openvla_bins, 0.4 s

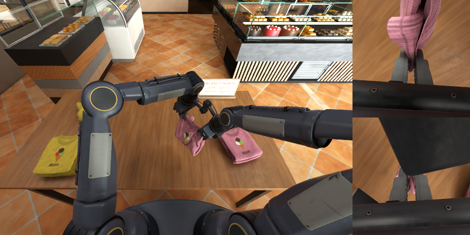R 113 68 651, -31 31 90, 76 -48 43, 9. L 33 -9 721, -13 54 83, -76 48 -43, 8. Base. Head 0 49. Camera 1592, 0 -66 -75

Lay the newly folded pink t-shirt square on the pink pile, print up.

128 128 128 128 128 128 13 128 128 128 128 128 128 11 128 37 128 128 128
